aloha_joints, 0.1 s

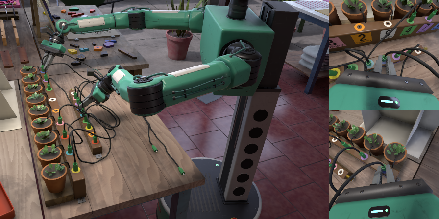R joints 81 25 -83 46 -66 54 -51, 862 -164 102, 36 60 -72, 87 -50 2, 12. L joints 88 33 -108 110 -147 66 92, 655 95 61, 72 -7 -69, -8 -100 1, 12. Torso joints 593. Camera 465 1272 803, -11 -84 -54, -99 8 8
[1.544, 0.571, -1.885, 1.915, -2.562, 1.151, 1.610, 0.11, 1.410, 0.436, -1.447, 0.803, -1.151, 0.942, -0.897, 0.11, 0.593]

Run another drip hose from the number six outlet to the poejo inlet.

[1.523, 0.557, -1.894, 1.874, -2.524, 1.126, 1.585, 0.00, 1.394, 0.399, -1.460, 0.739, -1.156, 0.966, -0.917, 0.00, 0.590]
